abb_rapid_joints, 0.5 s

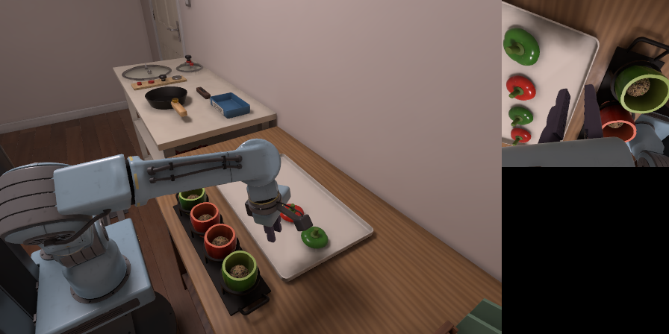R joints 87 38 80 95 -72 86 -144, 461 -312 110, 13 -15 -98, -86 -51 -3, 22. Torso joints 298. Camera 223 -631 587, 40 70 -59, 87 -50 0
MoveAbsJ [86.7,37.9,80.3,95.2,-72.2,86.2,-144.2], vmax, fine, tool0;
g_MoveTo 21.6;
Set_torso [297.9];

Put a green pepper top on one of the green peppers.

MoveAbsJ [73.9,43.3,75.7,91.5,-83.0,76.5,-145.0], vmax, fine, tool0;
